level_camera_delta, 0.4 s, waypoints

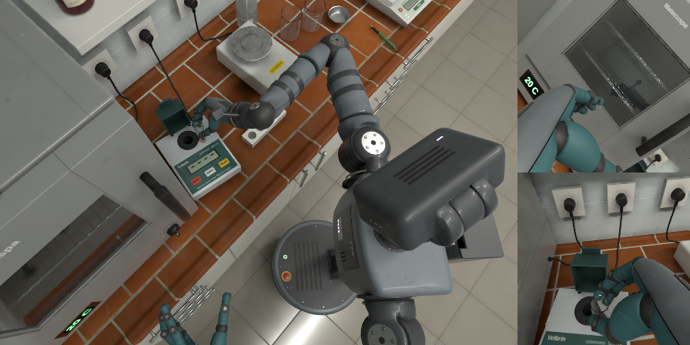R -151 804 408, -57 78 -25, -40 1 92, 18, tips 16 28 124, 23 61 125, 6 62 125, -10 42 56, -22 42 51. L -112 676 -32, -19 1 98, 98 5 19, 96, tips 15 12 123, 21 -106 124, 4 -106 125, -13 -107 122, -28 -104 102. Camera 958, 1 94 33, 100 -1 0

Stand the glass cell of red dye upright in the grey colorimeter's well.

R452513510501527499485t501515496i499494498m500493497r500500500l500500500 L500500500500500500500
